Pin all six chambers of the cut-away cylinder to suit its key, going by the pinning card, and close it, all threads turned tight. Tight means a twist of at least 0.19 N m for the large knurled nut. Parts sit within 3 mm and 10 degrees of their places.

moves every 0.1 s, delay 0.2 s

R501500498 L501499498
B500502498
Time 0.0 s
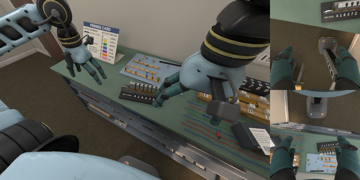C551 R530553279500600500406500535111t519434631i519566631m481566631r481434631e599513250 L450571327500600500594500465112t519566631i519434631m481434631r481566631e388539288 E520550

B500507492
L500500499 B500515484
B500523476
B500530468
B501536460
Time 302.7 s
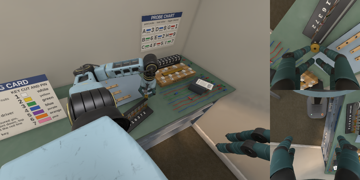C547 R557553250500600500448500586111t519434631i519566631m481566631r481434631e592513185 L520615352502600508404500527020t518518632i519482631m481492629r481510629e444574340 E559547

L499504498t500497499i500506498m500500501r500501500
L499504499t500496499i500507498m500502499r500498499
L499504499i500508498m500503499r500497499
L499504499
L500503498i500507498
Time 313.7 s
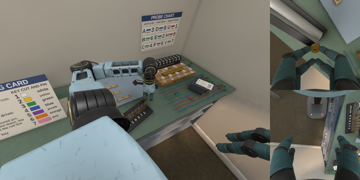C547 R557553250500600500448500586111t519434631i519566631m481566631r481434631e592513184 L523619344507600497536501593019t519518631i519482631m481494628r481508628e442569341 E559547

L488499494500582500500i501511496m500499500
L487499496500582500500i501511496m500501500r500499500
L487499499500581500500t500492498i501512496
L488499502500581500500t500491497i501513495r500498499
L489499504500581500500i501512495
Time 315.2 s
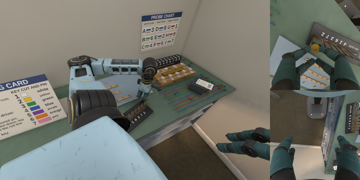C547 R557552250500600500448500586111t519434631i519566631m481566631r481434631e592513185 L514619348493600504455500411019t519518631i519482631m481493628r481509628e442564342 E559547

L505499501500544500500i502512496
L502499500500522500500i502512496
Li502511496
Li502511496m500499500r500501500
Lt500494498i502511496
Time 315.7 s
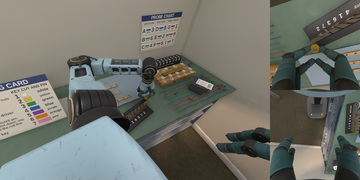C547 R557552251500600500448500586111t519434631i519566631m481566631r481434631e592513185 L518619350499600508402501482019t518518631i519482631m481493628r481508628e441564342 E559547

Li502510496
Lt500497499i501505498
Lt499500500i500501500m500501500r500499500
Lt500502500i500498500m500498500r500502500
Lt500504500i500496500m500496500r500504500
Lt500506500i500495500m500490502r500509502
Lt500504500m500489502r500510502
Li500499500m500490502r500509502
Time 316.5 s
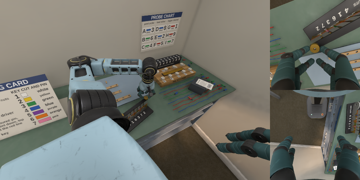C547 R557552251500600500448500586111t519434631i519566631m481566631r481434631e592513185 L518619350499600508401501484026t518521631i519479631m481490628r481512628e441564342 E559547

Lm500493502
L499499498500493500500t500499500m500495501r500504501
L497498498500481500500
L494498497500464500500e501495501
L492498495500445500500e501496501
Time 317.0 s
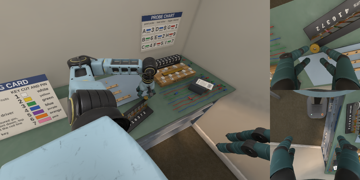C547 R557552250500600500448500586111t519434631i519566631m481566631r481434631e592513185 L518619350499600508401501483031t518524631i519476631m481479631r481521630e442564342 E559547

L491499492500432500500
L492499490500424500500
L493499488500421500500
L495499487500419500500
L498500487500419501500
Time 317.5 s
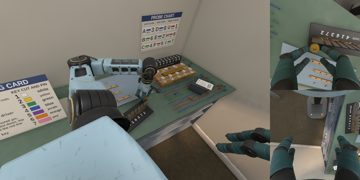C547 R557553250500600500448500586111t519434631i519566631m481566631r481434631e593513185 L515619348494600505445500416030t518523631i519476631m481477631r481523631e442563342 E559547

L501499487500419500500
L503499488500419500500e501499501
L505499489500419500500
L507500490499419500500
L509499492499419500500
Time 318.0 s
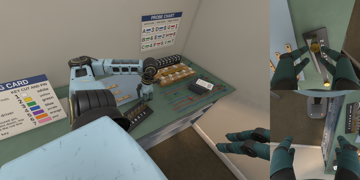C547 R557553250500600500448500586111t519434631i519566631m481566631r481434631e592513185 L515619343493600496551501414030t518523631i519476631m481477631r481523631e442564342 E559547

L510499494500419500500
L511499497500419500500
L511499499500419500500
L511499502500419500500
L510499504500419500500
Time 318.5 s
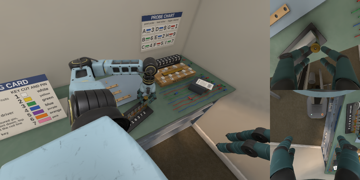C547 R557552250500600500448500586111t519434631i519566631m481566631r481434631e592513185 L518619341499600492600501496030t518523631i519476631m481477631r481523631e442566342 E559547

L508499507500419500500
L506499508500419500500
L504500509500419499500
L501500510500419500500e500506498
L499499510500419500500e500506498
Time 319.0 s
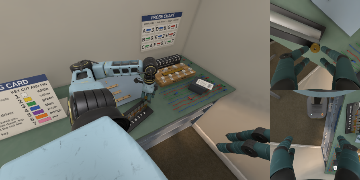C547 R557552250500600500448500586111t519434631i519566631m481566631r481434631e592513185 L522618344507600496547501588030t518523631i519476631m481477631r481523631e442569341 E559547

L496499510500419500500e501506498
L494500509500419500500
L494501507500433500500
L495501503501456500500
L497500501
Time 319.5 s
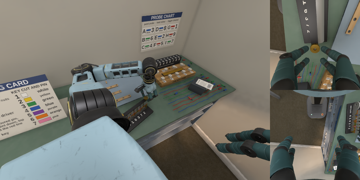C547 R557553251500600500448500586111t519434631i519566631m481566631r481434631e593513185 L522619348507600504442501581030t518523631i519476631m481477631r481523631e442573340 E559547

hold
hold
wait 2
Lt500495500i500505500m500504500r500496500
hold
Lt500495500i500505500m500504500r500496500
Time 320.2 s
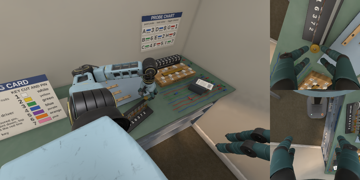C547 R557553251500600500448500586111t519434631i519566631m481566631r481434631e593513185 L521619350505600507416500554030t518523631i519476631m481477631r481523631e443574339 E559547

Lt500496500i500505500m500504500r500496500
Lt500499499i500502499m500501500r500499500
Lt500492496i500513495m500511496r500489496
Lt501485494i500523490m500520492r500480492
Lt500484493i500525488m500521490r500479490
L500498498500507500500t500484494i500525489m500514493r500486493
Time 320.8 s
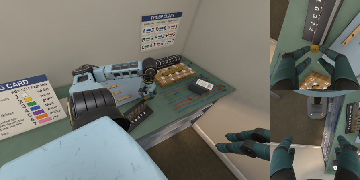C547 R557553251500600500448500586111t519434631i519566631m481566631r481434631e593513185 L521619350505600507416500554020t518518631i519481631m481484630r481516630e443574339 E559547

L502498497500518500500t500486494i500523490m500508496r500492496
L503498494500536500500t500487495i500521491m500506497r500494497
L505499492500554500500t500488496i500520492m500505498r500495498
L505499489500568500500i500519492
L504498488500576500500i500518493m500504498r500496498
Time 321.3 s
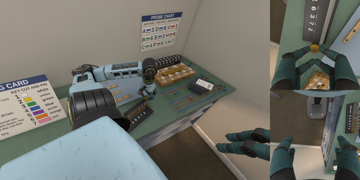C547 R557553250500600500448500586111t519434631i519566631m481566631r481434631e593513184 L521619349506600506425500567018t518517630i519482631m481494626r481506626e442574339 E559547

L501498487500579500500t500489496
L498498486500580500500i500517494m500503499r500497499
L496499487500580500500t500489497i500516494
L493499488500580500500r500498499
L491499489500580500500m500502499
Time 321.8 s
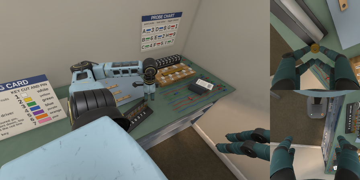C547 R553553248500600500449500586111t519434631i519566631m481566631r481434631e588513181 L520619342508600498516500599019t518517631i519482631m481494627r481506627e439570339 E559547

L489499491500580500500t500490497i500514495r500499500
L488499494500581500500t500491497i500513496m500501500r500499500
L487499496500581500500i500512496m500499500r500501500
L487499499500581500500t500492497i500511496r500501500
L488499501500580500500m500498500
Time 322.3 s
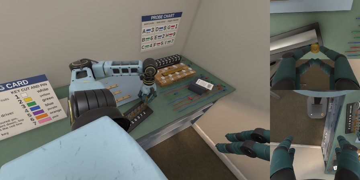C547 R553553248500600500449500586111t519434631i519566631m481566631r481434631e588513181 L517619339503600492591500540019t518517631i519482631m481493627r481507627e439567339 E559547

L489499504500580500500m500499501r500501501
L490499506500580500500i501512496m500501500r500499500
L492498508501580500500t500490497i501513495m500502499r500498499
L494498509501580500500i501514495
L496499510501580500500t500491497i501513495
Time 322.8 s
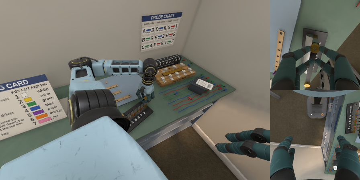C547 R557553250500600500448500586111t519434631i519566631m481566631r481434631e592513185 L516620342495600494578500437019t519517631i519482631m481491628r481508628e442565342 E559547

L499499511501581501500i501513495m500501500
L502498510500581500500
L504498509500580500500i501513495r500500501
L506499508500580500500
L508499506501580500500t500492497i501513495m500499500
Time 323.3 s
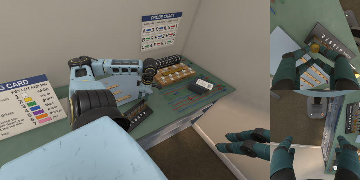C547 R557553250500600500448500586111t519434631i519566631m481566631r481434631e592513185 L514619347492600503468500405019t519517631i519482631m481492627r481507627e442564342 E559547

L508498504501567500500i501512496
L505498502501544500500t500493498i501512496r500501500
Li501512496
Li501512496
Li502512496
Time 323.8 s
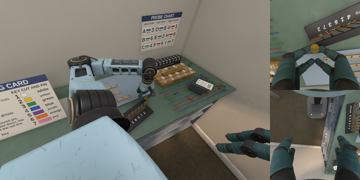C547 R557553250500600500448500586111t519434631i519566631m481566631r481434631e593513184 L517620350498600508404500473019t519517631i519482631m481492627r481508628e442564342 E559547

Li502512496
Li502512496
Lt500496499i501506498
Lt500501500i500501500
Lt500502500i500498500m500498500r500502500
Lt500504500i500496500m500495501r500505501
Lt500505500i500495500m500491502r500509502
Lm500490503r500510502
Li500499500m500491503r500509502
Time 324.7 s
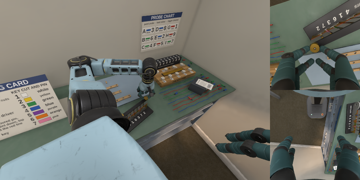C547 R557553251500600500448500586111t519434631i519566631m481566631r481434631e592513185 L517619350499600508402500480024t519520631i519479632m481490628r481510628e442564342 E559547

Lt499500500m500494502r500506501
L499499498500494500500m500496501r500504501
L497498497500482500500
L495498496500465500500m500498500e500497501
L492498494500446500500r500501500e501497501
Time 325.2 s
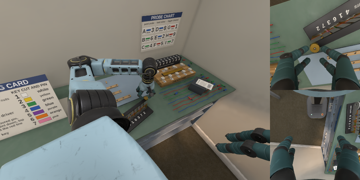C547 R557553250500600500448500586111t519434631i519566631m481566631r481434631e593513185 L517619350499600508402500480031t519523631i519476632m481479631r481521631e442564342 E559547

L492499492500432500500
L492499490500425500500
L494499489500422500500
L496499488500421500500
L498499487500420500500
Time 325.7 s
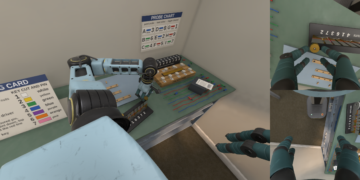C547 R557553250500600500448500586111t519434631i519566631m481566631r481434631e593513185 L515619348494600505439500421031t518523631i519476632m481477631r481523631e442563342 E559547

L500499487500420500500e500501500
L503499488500420500500
L506499489500420500500
L508499490500420500500
L509499492500420500500
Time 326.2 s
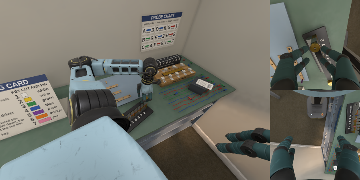C547 R557553250500600500448500586111t519434631i519566631m481566631r481434631e593513185 L514619344492600497543500409031t518523631i519476632m481477631r481523631e442564342 E559547

L510499494500421500500
L511499497500421500500
L511500499500421500500e500503500
L511499502500420499500e500504499
L510499504500420499500
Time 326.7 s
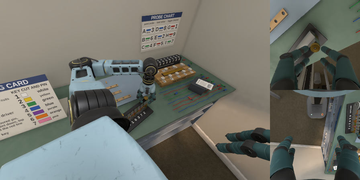C547 R557553250500600500448500586111t519434631i519566631m481566631r481434631e592513185 L518619341499600492600501496030t518523631i519476632m481477631r481523631e442566342 E559547

L508499506500420499500
L506499508500420500500
L504500509500420500500
L501499510500420500500
L499500510500420500500
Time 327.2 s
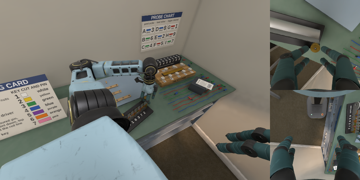C547 R557552250500600500448500586111t519434631i519566631m481566631r481434631e592513185 L522619343507600496549500587030t518523631i519476632m481477631r481523631e442568341 E559547

L496500510500421499500
L494500509500421500500
L494500507500434499500
L495500504500456500500
hold
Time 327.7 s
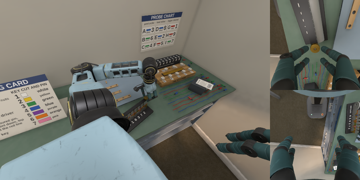C547 R557553250500600500448500586111t519434631i519566631m481566631r481434631e592513185 L522619348507600504445501584030t518523631i519476632m481477631r481523631e442572340 E559547

hold
hold
hold
hold
Lt500495500i500506499m500505500r500495500
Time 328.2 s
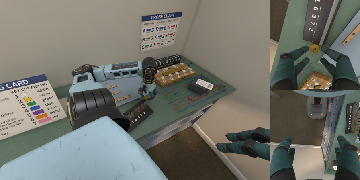C547 R557553250500600500448500586111t519434631i519566631m481566631r481434631e592513185 L521619350505600506418501557030t518523631i519476632m481477631r481523631e443574339 E559547

hold
Lt500495500i500506500m500505500r500495500
Lt500498500i500502500m500502500r500498500
Lt500493497i500511496m500510496r500490496
Lt500486494i500521491m500519492r500481492
L501499498500507500500t500484493i500524489m500521490r500479490
L502499496501518500500t500486495i500523490m500513494r500487494
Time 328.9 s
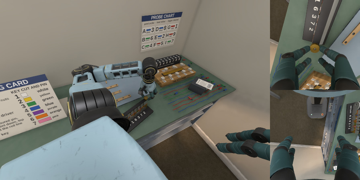C547 R557553251500600500448500586111t519434631i519566631m481566631r481434631e592513185 L521619350505600506418501557021t518518631i519481631m481484630r481516630e442574339 E559547

L503499494501536500500i500522491m500508497
L505499491501554500500t500487495i500521491m500507497r500493497
L504499489500567500500t500488496i500519493m500506498r500494498
L503499488500575500500i500518493m500505498r500495498
L501499487500578500500t500489496i500517493m500504498r500496498
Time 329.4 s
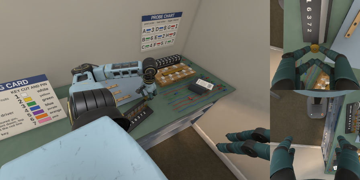C547 R557552250500600500448500586111t519434631i519566631m481566631r481434631e593513184 L522619348507600505439500580018t518517630i519482631m481494627r481506626e442573340 E559547

L499499486500579500500i500516494m500503498r500497498
L496499487500579500500t500490497i500515495m500503499r500497499
L493499488500579500500i500514495m500502499r500498499
L491499490500579500500
L490499491500579500500t500490497
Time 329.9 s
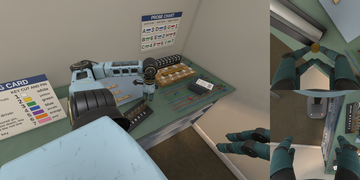C547 R557552250500600500448500586111t519434631i519566631m481566631r481434631e592513184 L523619344507600497539500592019t518517631i519482631m481493627r481506627e442569341 E559547

L489499494500579500500i500513495e500489503
L488499496500579500500t500491497m500501500r500498500e499491502
L487499499500580500500r500499500e500491502
L488499501500580500500i500513496
L489499504500580500500i500512496
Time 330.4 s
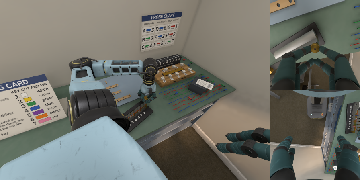C547 R557552250500600500448500586111t519434631i519566631m481566631r481434631e592513184 L519619341500600492600500509019t518517631i519482631m481493627r481507627e442566341 E559547

L490499506500579500500m500501500r500499500
L492499508500579500500t500492498r500500499
L494499509500579500500i500512496m500500499r500501500
L497499510500579500500t500493498i500511496m500499500
L499499510501579500500
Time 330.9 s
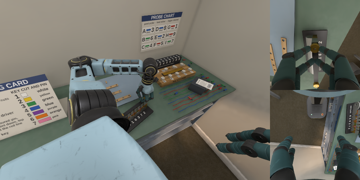C547 R557552250500600500448500586111t519434631i519566631m481566631r481434631e592513185 L515619343493600495554500416019t518517631i519482631m481493628r481507628e442564342 E559547

L502499510501580500500
L504499509501580500500
L506499508501580501500
L508499506501579500500
L508499504501566500500e500494501
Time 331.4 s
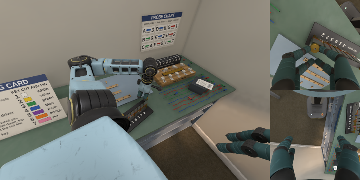C547 R557552251500600500448500586111t519434631i519566631m481566631r481434631e593513185 L514619347493600503460500408019t518517631i519482631m481492628r481508628e442564342 E559547

L505499501500543500500
hold
hold
hold
hold
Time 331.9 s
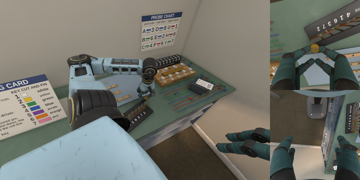C547 R557553250500600500448500586111t519434631i519566631m481566631r481434631e593513185 L517619350498600508403500475019t518517631i519482631m481492628r481508628e442562342 E559547

hold
Lt500497499i500506498
Lt500501500i500501500
Lt500502500i500498500m500498500r500502500
Lt500504500i500496500m500495500r500505500
Lt500505500i500495500m500491502r500509502
Lm500490503r500510503
Lt500502500i500499500m500491503r500509503
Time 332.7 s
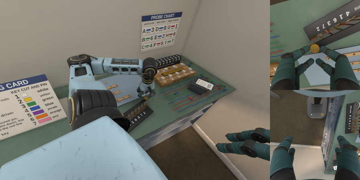C547 R557553250500600500448500586111t519434631i519566631m481566631r481434631e592513184 L517619350498600508403500477026t518521631i519479631m481489628r481511628e442562342 E559547

Lm500494502r500507502
L499498499500494500500m500496501
L497498498500483500500
L495498496500466500500m500498500r500502500
L492498494500448500500
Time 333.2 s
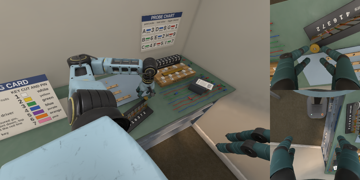C547 R557553250500600500448500586111t519434631i519566631m481566631r481434631e593513185 L517619350498600508403500476031t518524631i519476631m481479631r481521631e442562342 E559547

L491498492500435500500
L492499491500428500500
L494499489500425500500
L496500488500424500500
L498499487500423500500e501497501
